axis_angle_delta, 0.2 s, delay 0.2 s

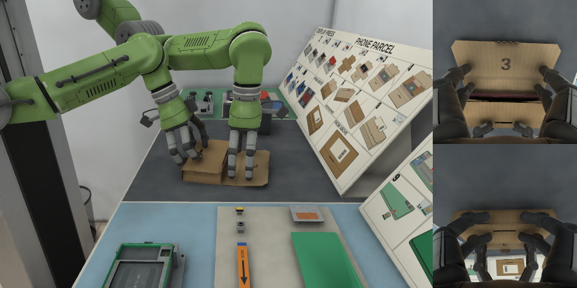R 386 10 842, 40 0 -92, 0 100 0, 42, tips 19 -29 131, 18 30 131, -18 29 130, -18 -29 130. L 497 9 840, -2 0 -100, 0 -100 0, 110, tips 19 63 146, 18 -63 146, -18 -62 147, -18 62 147. Base. Camera 549 -586 1160, -17 89 -42, 98 18 -2

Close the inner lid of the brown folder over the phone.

right position: -0.1 -0.1 0.1; rotation: 0.63 -0.77 -0.14 0.3; gripper: 4.3; thumb: -0.1 -0.1 -0.1; index: 0.0 -0.1 0.0; middle: 0.0 0.2 0.2; ring: 0.0 -0.2 0.2
left position: -0.3 0.0 -0.5; rotation: 0.10 -0.99 -0.03 1.4; gripper: 11.0; thumb: 0.0 0.0 0.0; index: 0.0 0.0 0.0; middle: 0.0 0.0 0.0; ring: 0.0 0.1 0.0
base: 0.0 0.0 0.0
